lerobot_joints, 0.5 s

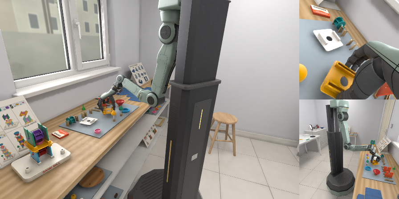R joints -14 7 100 27 -82 -47, 529 220 67, 0 0 -100, 45 89 0, 69, tips 18 3 149, 31 90 150, 8 92 149, -13 48 73. Torso joints 636. Base. Camera -619 632 595, 76 -55 -35, -57 -82 4
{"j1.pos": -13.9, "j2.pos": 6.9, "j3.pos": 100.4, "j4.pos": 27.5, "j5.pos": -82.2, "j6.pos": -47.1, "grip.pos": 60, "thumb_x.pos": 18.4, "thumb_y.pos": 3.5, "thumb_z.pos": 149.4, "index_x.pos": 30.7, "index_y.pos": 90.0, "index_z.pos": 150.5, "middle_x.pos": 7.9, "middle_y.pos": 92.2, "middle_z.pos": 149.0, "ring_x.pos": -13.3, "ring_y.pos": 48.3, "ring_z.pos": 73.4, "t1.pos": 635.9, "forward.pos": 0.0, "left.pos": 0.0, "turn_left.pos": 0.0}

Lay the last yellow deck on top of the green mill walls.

{"j1.pos": -24.0, "j2.pos": 8.5, "j3.pos": 110.9, "j4.pos": 25.9, "j5.pos": -91.9, "j6.pos": -39.2, "grip.pos": 46, "thumb_x.pos": 20.3, "thumb_y.pos": 14.8, "thumb_z.pos": 149.6, "index_x.pos": 29.8, "index_y.pos": 77.3, "index_z.pos": 148.5, "middle_x.pos": 7.9, "middle_y.pos": 89.7, "middle_z.pos": 148.9, "ring_x.pos": -13.3, "ring_y.pos": 50.2, "ring_z.pos": 68.0, "t1.pos": 636.0, "forward.pos": 0.3, "left.pos": 0.0, "turn_left.pos": 0.0}
